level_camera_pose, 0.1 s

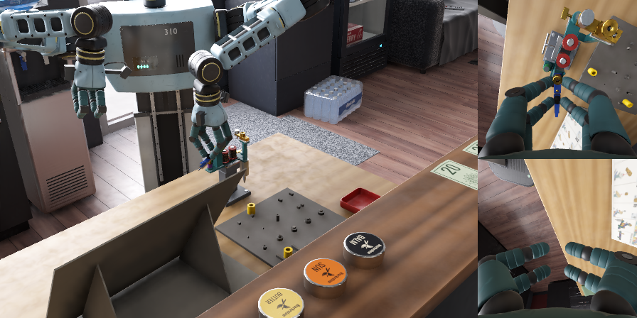R -359 519 1124, -19 98 -8, 40 0 -92, 18, tips 19 -17 109, 19 17 109, -19 17 109, -19 -17 109. L -87 656 1212, 1 100 2, 88 0 -47, 9, tips 18 13 131, 19 -12 131, -19 -12 131, -19 12 131. Base. Camera 1639, -1 49 87, 100 3 0
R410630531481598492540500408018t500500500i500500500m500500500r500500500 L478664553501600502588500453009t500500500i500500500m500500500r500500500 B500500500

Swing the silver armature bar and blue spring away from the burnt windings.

L477664554501600502576501435000t500496499i499507497m499508497r499492497
